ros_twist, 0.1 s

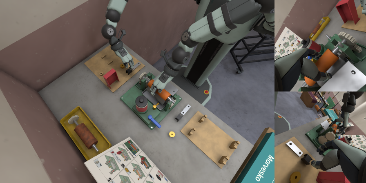R 517 -230 84, 2 -1 -100, -1 100 -1, 30, tips 13 18 105, 19 60 105, 6 61 105, -8 34 55. L 516 -4 102, 0 0 -100, -100 -1 0, 54, tips 12 -7 105, 20 -73 106, 5 -74 105, -8 -35 50. Base. Camera 779 166 715, -26 -34 -90, -72 69 -5

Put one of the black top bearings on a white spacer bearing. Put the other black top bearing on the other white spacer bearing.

right_twist: {linear: {x: 0.000, y: 0.000, z: 0.000}, angular: {x: 0.00, y: 0.00, z: 0.00}}
right_gripper: {position: 0.030}
right_thumb: {thumb_x: 0.000, thumb_y: 0.000, thumb_z: 0.000}
right_index: {index_x: 0.000, index_y: 0.000, index_z: 0.000}
right_middle: {middle_x: 0.000, middle_y: 0.000, middle_z: 0.000}
right_ring: {ring_x: 0.000, ring_y: 0.000, ring_z: 0.000}
left_twist: {linear: {x: 0.000, y: 0.000, z: 0.035}, angular: {x: 0.00, y: 0.00, z: 0.00}}
left_gripper: {position: 0.052}
left_thumb: {thumb_x: 0.000, thumb_y: 0.000, thumb_z: 0.000}
left_index: {index_x: 0.001, index_y: 0.015, index_z: 0.001}
left_middle: {middle_x: 0.000, middle_y: 0.000, middle_z: 0.000}
left_ring: {ring_x: 0.000, ring_y: 0.004, ring_z: 0.015}
cmd_vel: {linear: {x: 0.000, y: 0.000}, angular: {z: 0.00}}
